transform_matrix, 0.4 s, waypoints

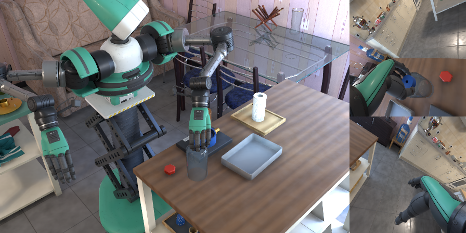R 369 -449 211, 0 1 -100, 97 -25 0, 96, tips 15 -12 123, 21 106 124, 4 106 125, -13 107 122, -28 104 102. L 529 -26 156, 0 0 -100, -68 74 0, 34, tips 15 -22 124, 22 -69 125, 4 -72 126, -13 -63 122, -28 -65 109. Base. Camera 1259 -701 968, -64 52 -57, 65 76 -5
right matrix: 0.246 0.969 0.002 0.369 0.969 -0.246 0.006 -0.449 0.007 0.001 -1.000 0.211; gripper: 0.096; thumb: 0.015 -0.012 0.123; index: 0.021 0.106 0.124; middle: 0.004 0.106 0.125; ring: -0.013 0.107 0.122; little: -0.028 0.104 0.102
left matrix: -0.737 -0.676 0.001 0.529 -0.676 0.737 -0.003 -0.026 0.001 -0.003 -1.000 0.156; gripper: 0.034; thumb: 0.015 -0.022 0.124; index: 0.022 -0.069 0.125; middle: 0.004 -0.072 0.126; ring: -0.013 -0.063 0.122; little: -0.028 -0.065 0.109
base: 0.000 0.000 0.000

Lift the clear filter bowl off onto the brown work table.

right matrix: 0.246 0.969 0.002 0.370 0.969 -0.246 0.006 -0.449 0.006 0.000 -1.000 0.211
left matrix: -0.729 -0.684 -0.006 0.529 -0.684 0.729 -0.002 -0.025 0.006 0.003 -1.000 0.155; gripper: 0.036; thumb: 0.015 -0.021 0.124; index: 0.022 -0.071 0.126; middle: 0.004 -0.074 0.126; ring: -0.013 -0.065 0.122; little: -0.028 -0.067 0.109
